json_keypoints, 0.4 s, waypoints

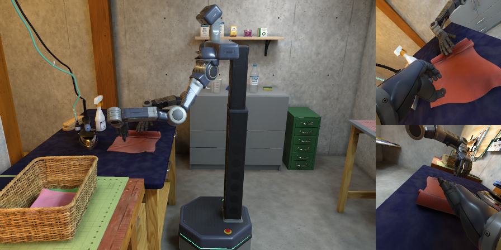R 421 52 870, -28 43 -86, 21 90 38, 29, tips 56 104 75, 26 141 100, 5 153 102, -18 145 97, -40 123 85. L 524 280 938, 2 -26 -97, -9 96 -26, 30, tips 15 -25 124, 21 -69 125, 4 -69 125, -12 -70 122, -27 -72 109. Base. Camera 127 1774 1511, 3 -95 -32, -100 -3 0
{"right": {"points": [455.1, 1.0, 972.7, 415.8, 30.5, 860.5, 426.1, 74.4, 879.1], "thumb": [56.3, 103.6, 74.6], "index": [26.3, 141.3, 99.8], "middle": [4.5, 153.4, 102.1], "ring": [-17.6, 144.8, 97.0], "little": [-39.7, 122.8, 85.2]}, "left": {"points": [521.4, 311.3, 1054.0, 521.7, 304.2, 931.7, 526.0, 256.3, 944.6], "thumb": [15.2, -24.5, 124.1], "index": [21.1, -69.2, 125.1], "middle": [3.9, -69.5, 125.0], "ring": [-12.2, -70.0, 122.0], "little": [-27.1, -71.5, 109.3]}, "base": [0.0, 0.0, 0.000]}

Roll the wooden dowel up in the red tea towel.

{"right": {"points": [449.2, 1.5, 974.6, 407.3, 30.4, 863.2, 418.0, 74.2, 881.1], "thumb": [56.6, 103.9, 74.6], "index": [26.8, 143.4, 95.9], "middle": [4.4, 153.3, 102.1], "ring": [-17.6, 144.5, 97.5], "little": [-39.6, 123.0, 85.1]}, "left": {"points": [521.6, 311.3, 1053.9, 522.0, 304.3, 931.5, 526.2, 256.4, 944.4], "thumb": [15.1, -24.4, 123.7], "index": [21.0, -69.3, 125.0], "middle": [3.9, -69.7, 125.1], "ring": [-12.2, -69.9, 122.0], "little": [-27.1, -71.4, 109.3]}}
